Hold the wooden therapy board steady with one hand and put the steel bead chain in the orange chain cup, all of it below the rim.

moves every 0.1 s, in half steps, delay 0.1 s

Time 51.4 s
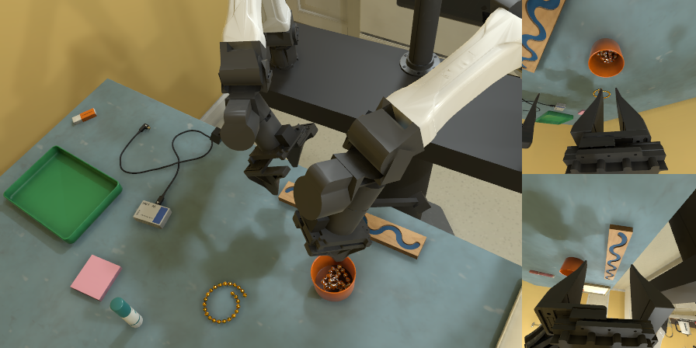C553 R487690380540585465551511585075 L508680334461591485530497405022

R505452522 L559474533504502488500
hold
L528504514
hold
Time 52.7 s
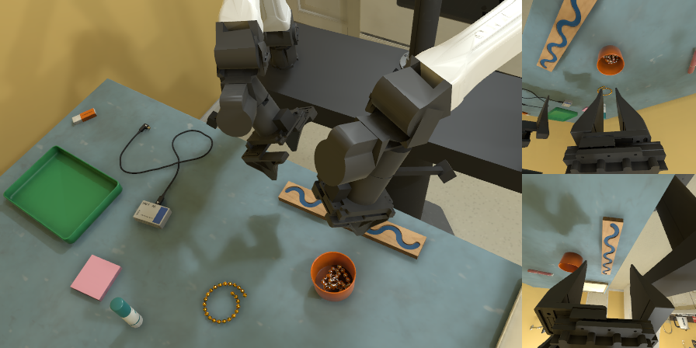C553 R487684384541586470551506586075 L516672339463592486530498405022

done
